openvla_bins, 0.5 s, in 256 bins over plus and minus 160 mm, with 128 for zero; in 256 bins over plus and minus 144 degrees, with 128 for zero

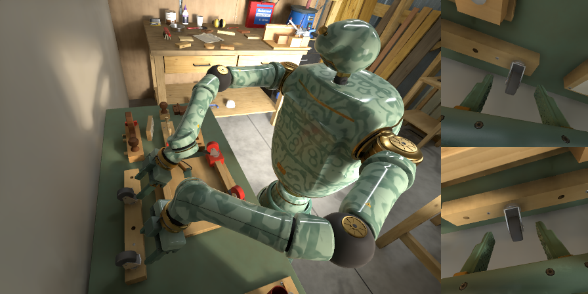R -255 123 662, -71 64 30, 32 67 -67, 66. L -183 244 524, -61 66 44, 36 72 -59, 66. Base. Camera 671, 11 -73 -68

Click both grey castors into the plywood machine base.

128 128 128 128 128 128 152 119 134 127 123 129 131 153 128 128 128
